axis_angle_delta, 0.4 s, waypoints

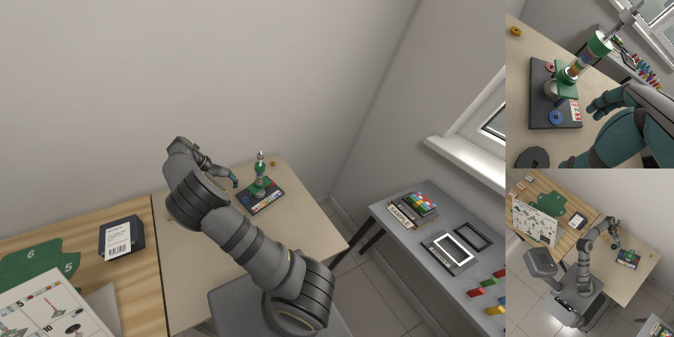R 493 31 137, 1 -5 -100, -47 -88 4, 65, tips 12 1 105, 18 78 106, 4 78 105. Base. Camera 12 128 749, 62 -27 -74, -40 -92 0

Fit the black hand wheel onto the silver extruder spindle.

position: 0.2 1.0 -9.2; rotation: 0.25 -0.20 -0.95 1.3; gripper: 6.5; thumb: 0.0 0.0 0.0; index: 0.1 0.1 0.0; middle: 0.0 0.0 0.0
base: 0.0 0.0 0.0
